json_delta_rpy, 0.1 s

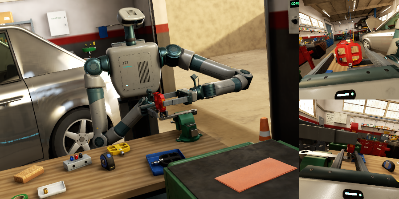R 502 46 961, 99 14 1, 14 -99 0, 39. L 497 50 1026, 14 -99 0, -99 -14 0, 128. Base. Camera 2030 -234 1398, -96 15 -22, 18 97 -13

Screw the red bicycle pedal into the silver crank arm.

{"right": {"position": {"x": -0.4, "y": -0.3, "z": -0.4}, "rotation": {"roll": 0.0, "pitch": 0.0, "yaw": 0.5}}, "left": {"position": {"x": -0.5, "y": 1.0, "z": -0.2}}}
